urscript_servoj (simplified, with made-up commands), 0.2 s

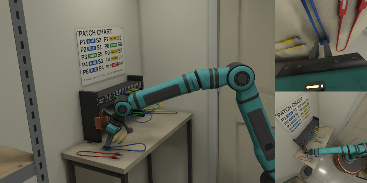R joints -34 16 92 -8 48 20, 769 442 28, 40 15 -90, -31 95 2, 17. Camera -175 1374 599, 60 -76 -23, -79 -61 -6
servoj([-0.5847, 0.2736, 1.5974, -0.1374, 0.8409, 0.3446])
rq_move(215)

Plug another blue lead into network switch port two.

servoj([-0.5874, 0.2850, 1.6035, -0.1618, 0.8304, 0.3606])
rq_move(254)
